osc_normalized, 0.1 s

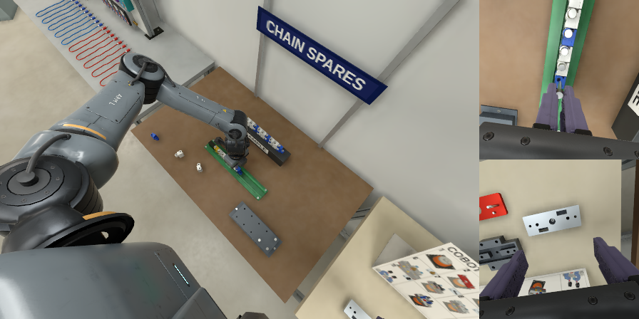R 340 -486 186, 0 0 -100, 0 100 0, 94. L 392 266 104, 0 -1 -100, 100 2 0, 11. Base. Head 47 69. Camera 198 41 921, 25 27 -93, 73 -68 0

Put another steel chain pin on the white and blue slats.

[0.000, 0.000, 0.000, 0.000, 0.000, 0.000, -1.00, 0.002, -0.007, -0.018, 0.000, 0.000, 0.000, 0.99, 0.000, 0.000, 0.000, 0.000, 0.000]
